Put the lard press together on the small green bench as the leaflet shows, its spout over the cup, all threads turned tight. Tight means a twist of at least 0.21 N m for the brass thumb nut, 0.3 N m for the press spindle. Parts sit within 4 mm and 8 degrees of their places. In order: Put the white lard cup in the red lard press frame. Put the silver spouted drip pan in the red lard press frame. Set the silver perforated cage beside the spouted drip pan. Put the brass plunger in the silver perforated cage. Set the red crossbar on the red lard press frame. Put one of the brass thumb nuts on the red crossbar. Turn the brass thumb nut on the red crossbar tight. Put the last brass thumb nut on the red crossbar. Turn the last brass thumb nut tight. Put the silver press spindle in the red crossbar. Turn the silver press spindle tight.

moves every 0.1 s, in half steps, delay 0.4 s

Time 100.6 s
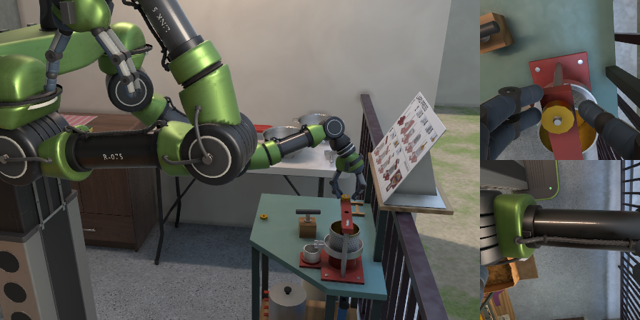C522 R440541439500600500598500481126t500425646i512574647m488574647e491563424 L587678600500600500591500458032t500525646i512477647m488476647e489637581

hold
L513496530
L520496553502500501500
L497496543
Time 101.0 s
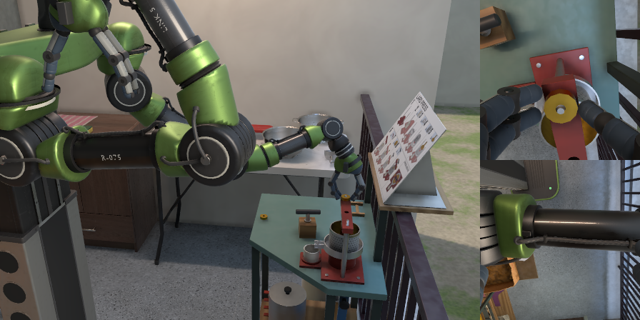C522 R440541439500600500598500481126t500425646i512574647m488574647e491563424 L587678599500600500591500458032t500525646i512476647m488476647e489637581

L464498508
L445498453
L452498418
L488498410
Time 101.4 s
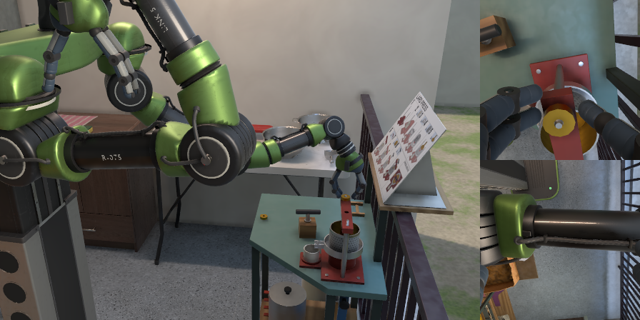C522 R439541439500600500598500481126t500425646i512574647m488574647e491563424 L589678605500600500591500458032t500525646i512476647m488476647e492633584

L518500433t500491498
L551494489t500493498
L563498543t500498500
L544498581
